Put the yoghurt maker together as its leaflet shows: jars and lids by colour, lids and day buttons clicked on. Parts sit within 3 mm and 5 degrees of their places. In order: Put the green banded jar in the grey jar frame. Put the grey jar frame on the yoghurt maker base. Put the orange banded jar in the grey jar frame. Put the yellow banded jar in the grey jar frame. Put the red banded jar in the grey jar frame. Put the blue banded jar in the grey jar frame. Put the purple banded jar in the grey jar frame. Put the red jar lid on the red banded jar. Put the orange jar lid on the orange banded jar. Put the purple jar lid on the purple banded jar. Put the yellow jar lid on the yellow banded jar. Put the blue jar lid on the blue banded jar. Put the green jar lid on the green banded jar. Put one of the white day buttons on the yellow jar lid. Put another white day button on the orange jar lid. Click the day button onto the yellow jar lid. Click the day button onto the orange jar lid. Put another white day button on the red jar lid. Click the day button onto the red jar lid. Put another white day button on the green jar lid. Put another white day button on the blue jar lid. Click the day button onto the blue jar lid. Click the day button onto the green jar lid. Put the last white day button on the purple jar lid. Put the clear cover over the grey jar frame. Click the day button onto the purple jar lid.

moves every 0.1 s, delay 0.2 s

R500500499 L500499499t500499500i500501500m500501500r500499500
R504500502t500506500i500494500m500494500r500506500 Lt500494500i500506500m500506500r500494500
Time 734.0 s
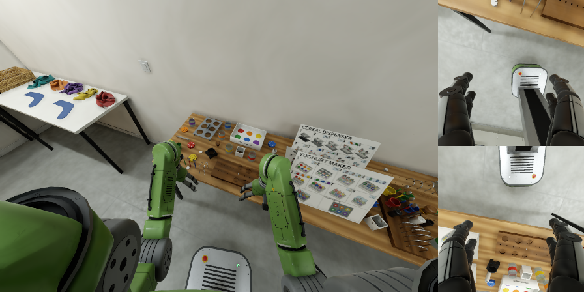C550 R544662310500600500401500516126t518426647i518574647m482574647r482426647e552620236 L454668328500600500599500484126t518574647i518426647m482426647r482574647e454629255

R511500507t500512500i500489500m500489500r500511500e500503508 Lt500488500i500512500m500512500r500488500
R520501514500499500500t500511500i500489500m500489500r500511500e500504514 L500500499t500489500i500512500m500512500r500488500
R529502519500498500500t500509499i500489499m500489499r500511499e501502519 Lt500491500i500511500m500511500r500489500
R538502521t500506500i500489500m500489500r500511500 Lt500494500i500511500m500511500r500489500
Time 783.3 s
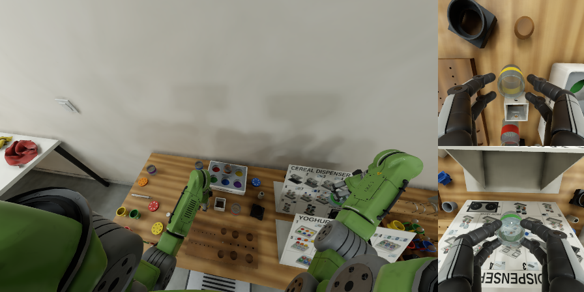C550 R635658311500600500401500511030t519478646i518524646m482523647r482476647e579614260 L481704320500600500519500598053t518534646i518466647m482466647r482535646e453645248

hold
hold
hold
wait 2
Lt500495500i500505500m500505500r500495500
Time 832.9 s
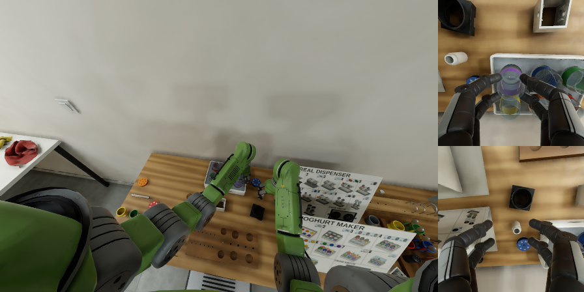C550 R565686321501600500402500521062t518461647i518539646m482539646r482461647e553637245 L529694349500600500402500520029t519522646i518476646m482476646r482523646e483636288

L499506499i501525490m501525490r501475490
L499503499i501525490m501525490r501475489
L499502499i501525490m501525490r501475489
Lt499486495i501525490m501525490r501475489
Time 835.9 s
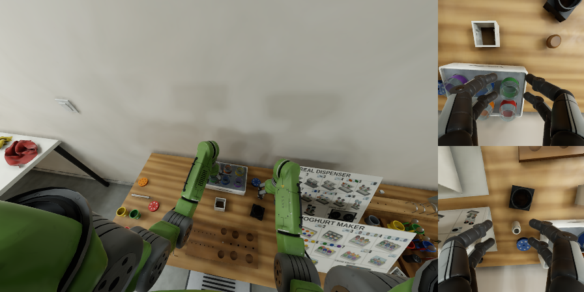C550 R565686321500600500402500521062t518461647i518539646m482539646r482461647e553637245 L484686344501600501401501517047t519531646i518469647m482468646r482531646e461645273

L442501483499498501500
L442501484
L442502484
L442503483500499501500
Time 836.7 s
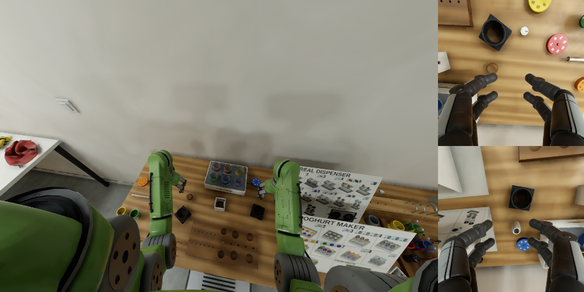C550 R565685321500600500402500521062t518461647i518539646m482539646r482461647e553637246 L437688331501600500401501513047t519531646i518469647m482468646r482531646e452647258

L448519478500499501500
L453521479
L469516485
L486508493500499501500
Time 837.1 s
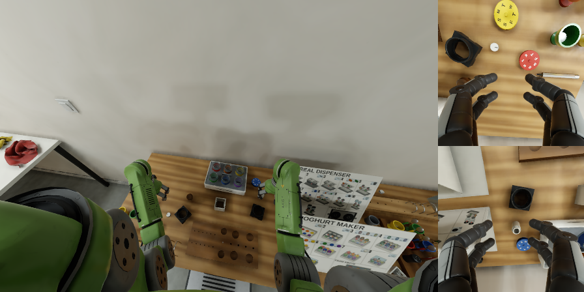C550 R565685321501600500402500521062t518461647i518539646m482539646r482461647e553637246 L416695322501600500401501512047t519531646i518469647m482468646r482531646e451648256

L493506495
L491510494
L487521493
L487528493
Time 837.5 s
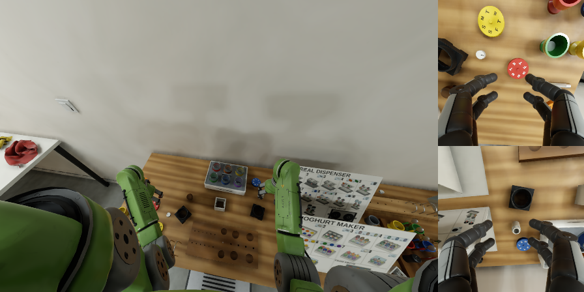C550 R565686321501600500402501521062t518461647i518539646m482539646r482461647e554637246 L411699320501600500401501511047t519531646i518469647m482468646r482531646e451648256

L491520495
L497508497
hold
hold
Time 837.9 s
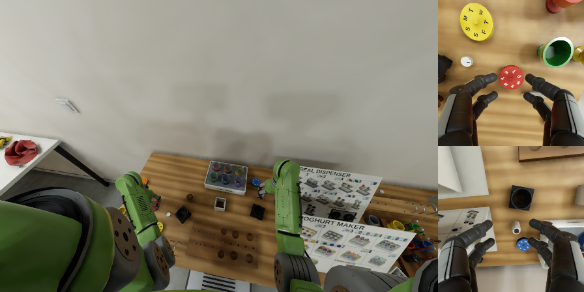C550 R565685321501600500402501521062t518461647i518539646m482539646r482461647e554637246 L407707318501600500401501511047t519531646i518469647m482468646r482531646e451649255

hold
hold
hold
L499505500t500503500i500497500m500498500r500503500
L499511500
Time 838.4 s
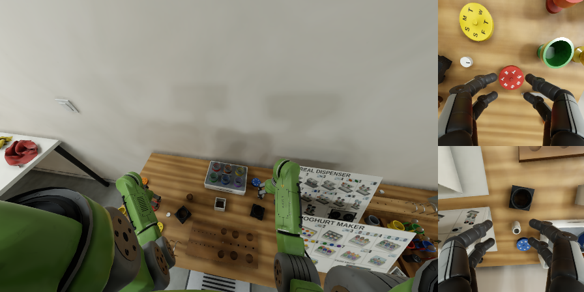C550 R565686321501600500402501521062t518461647i518539646m482539646r482461647e553637246 L407707318500600500401500511047t519531646i518469647m482468646r482531646e451649255

L500514500r500502500
L500514499
L501514499
L500513499
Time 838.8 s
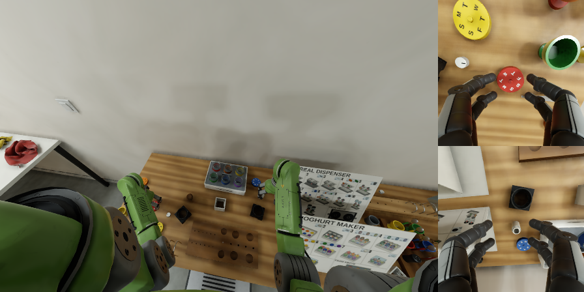C550 R565685321501600500402501521062t518461647i518539646m482539646r482461647e554637246 L407712318500600500401500511052t519534646i518466646m482467646r482534646e451649255

L500510499
L500506499
L501504499
hold
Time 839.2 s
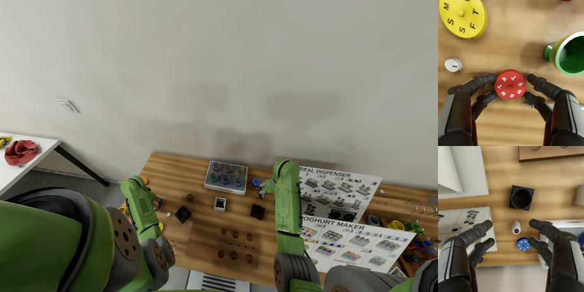C550 R565685321501600500402501521062t518461647i518539646m482539646r482461647e554637246 L406717318500600500401500511052t519534646i518466646m482467646r482534646e451650255

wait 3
Lm500499500
hold
Lr500501501
Lm500499501
hold
Lt500498500i500502500m500502500r500498500
L500500499500499500500t500496500i500505500m500505500r500495500
Lt500496500m500505500
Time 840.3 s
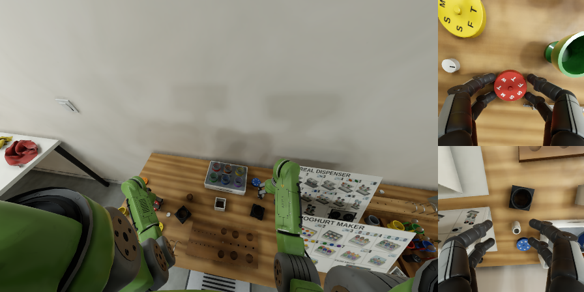C550 R565686321501600500402501521062t518461647i518539646m482539646r482461647e553637246 L406717319500600500401500511052t519534646i518466646m482466647r482534647e451650256

Lt500496500i500505500m500505500r500495500
Lt500501500i500499500m500505500r500495500
Lt500499500i500502500m500502500r500498500
Lt500487497i500519495m500518495r500481495
Lt500475492i500536486m500535486r500465486
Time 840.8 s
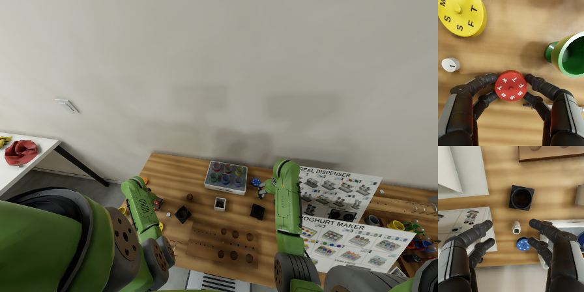C550 R565686321501600500402501521062t518461647i518539646m482539646r482461647e553637246 L406717318500600500401500510047t519531646i518469647m482470647r482530647e451650255

Lt500468487i500544478m500544478r500455477
Lt499470487
L501498499i500542480m500541480
L501494499r500457479
L500489499
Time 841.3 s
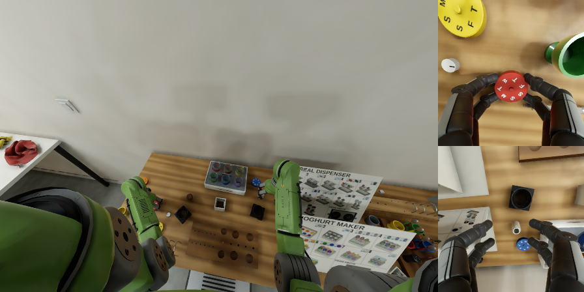C550 R565685321501600500402501521062t518461647i518539646m482539646r482461647e554637246 L407718318500600500401500510039t520527645i518473646m482473646r482527646e451650255

L500482500
L501474500
L507467503500501500500
L515462507
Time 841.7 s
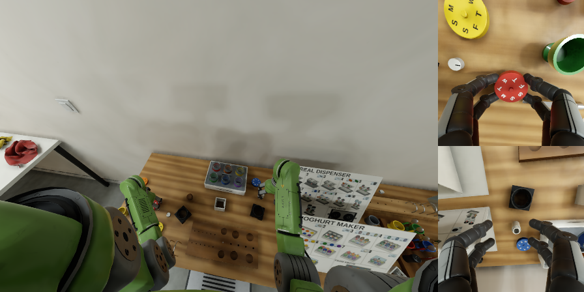C550 R565685321501600500402501521062t518461647i518539646m482539646r482461647e554637246 L407712318500600500401500510039t520527645i518473646m482473646r482527646e451649255

L526461514500501500500
L534463518
L540467522499502499500
L543473525499502499500
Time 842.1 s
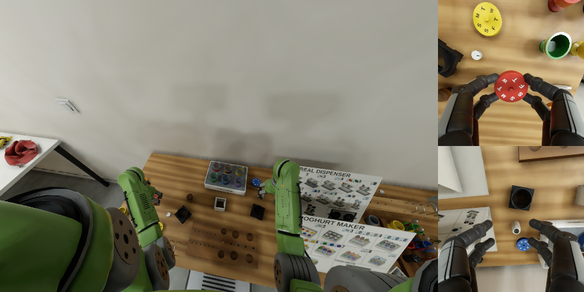C550 R565685321501600500402501521062t518461647i518539646m482539646r482461647e554637246 L414697323499600501401499511039t520527645i518473646m482473646r482527646e452648256

L545479529
L545485531500501499500
L546491532500502499500
L546495532
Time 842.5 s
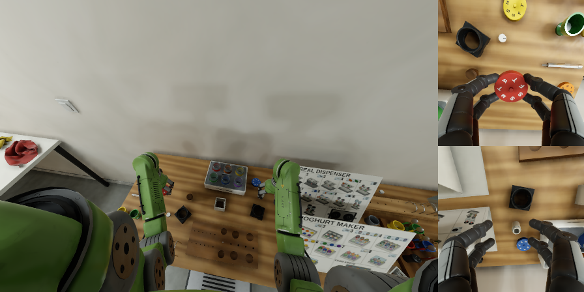C550 R565685321501600500402501521062t518461647i518539646m482539646r482461647e553637246 L432687333499600500401499513039t520527645i518473646m482473646r482527646e451646263

L546498532501501499500
L547498532501501499500
L548498532
L548497531501502499500
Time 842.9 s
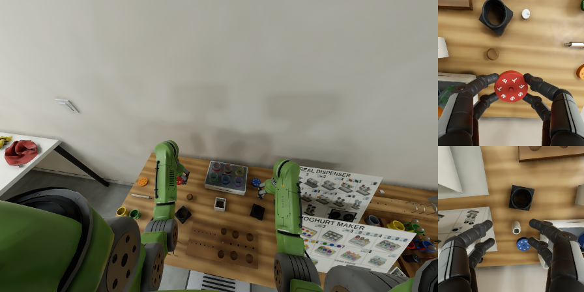C550 R565685321501600500402501521062t518461647i518539646m482539646r482461647e553637246 L450685347499600500401499515039t520527645i518473646m482473646r482527646e454644275

L548498530
L548498529
L549499529500501500500
L547499527
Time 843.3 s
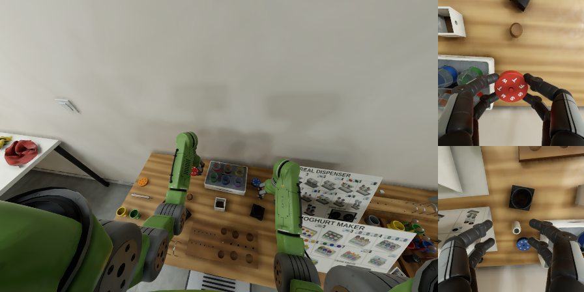C550 R565685321501600500402501521062t518461647i518539646m482539646r482461647e553637245 L470685360499600500401499517039t520527645i518473646m482473646r482527646e460640287

L531499517501501499500
L514499507
L508500503
L512501506
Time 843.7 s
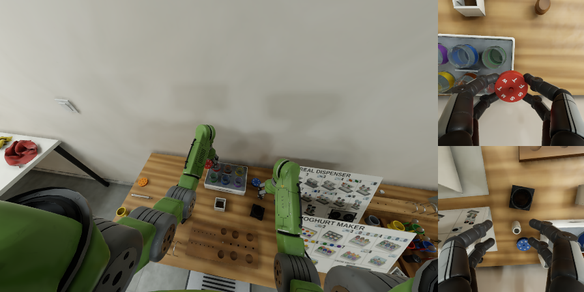C550 R565686321501600500402501521062t518461647i518539646m482539646r482461647e553637245 L485685369499600499402499518039t520527645i518473646m482473646r482527646e466635295

L521503511501501500500
L528505514
L521503510
L509501503
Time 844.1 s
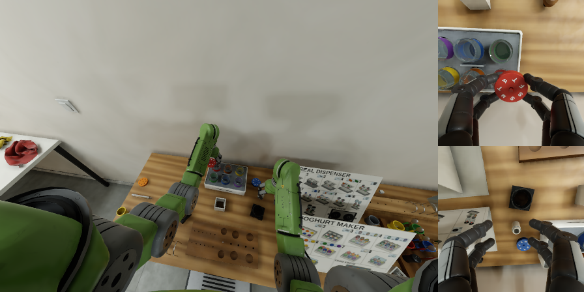C550 R565685321501600500402501521062t518461647i518539646m482539646r482461647e554637246 L492686373499600500402499519039t520527645i518473646m482473646r482527646e471631301

hold
L498499498
hold
hold
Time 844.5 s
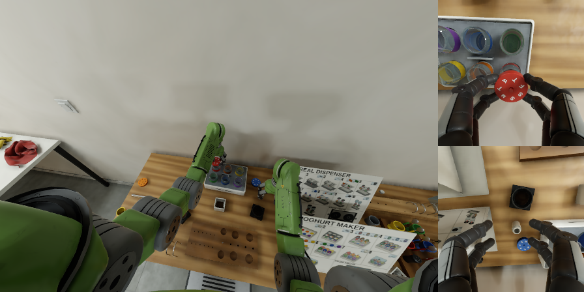C550 R565686321500600500402500521062t518461647i518539646m482539646r482461647e553637245 L496687374499600500402499519039t520527645i518473646m482473646r482527646e471630301

Li501542480m501541480r501458479
R500500500 Li501542480m501541480r501458479
Li501542480m501541480r501458479
Li501542480m501541480r501458479
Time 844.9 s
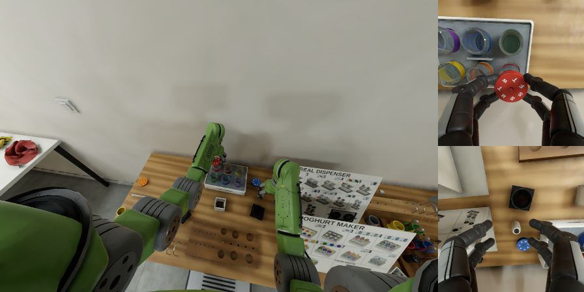C550 R565685321501600500402501521062t518461647i518539646m482539646r482461647e553637245 L496687375500600500402499519039t520527645i518473646m482473646r482527646e471631301

Li501542480m501541480r501458479
L501504499500500499500i501542480m501541480r501458479
L502510500i501542480m501541480r501458479
L501516500i501542480m501541480r501458479
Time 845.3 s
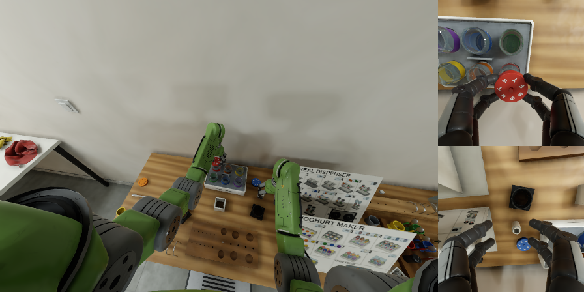C550 R565686321501600500402500521062t518461647i518539646m482539646r482461647e553637245 L496687375500600500402500519039t520527645i518473646m482473646r482527646e471631301

L500517499i501542480m502541480r501458479
L500515499i502542480m502541480r502458479
L500511499i502542480m502541480r502458479
L499509499i502542480m502541480r502458479
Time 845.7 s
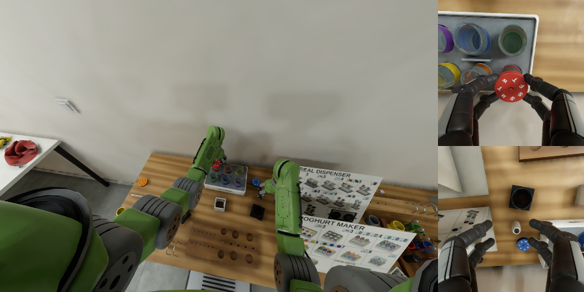C550 R565686321501600500402500521062t518461647i518539646m482539646r482461647e553637245 L496694375500600500402500519039t520527645i518473646m482473646r482527646e471631301

L499509498i502542480m502541480r502458479
L499508499i502542480m502541480r502458479
L500508499i502542480m502541480r502458479
L499509498i502542479m502541480r502458479
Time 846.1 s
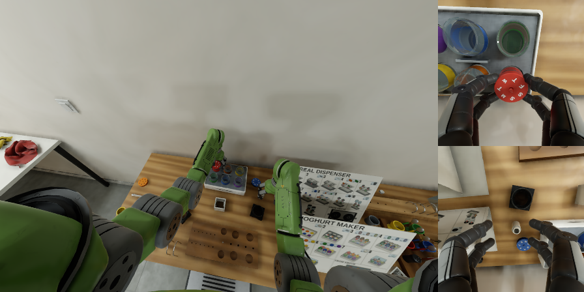C550 R565686321501600500402500521062t518461647i518539646m482539646r482461647e553637245 L496697375500600500402500519039t520527645i518472646m482473646r482527646e471631302

L499510498i502542480m502541480r502458480
L499511498i502542480m502541480r502459480
L499509498
L499505498
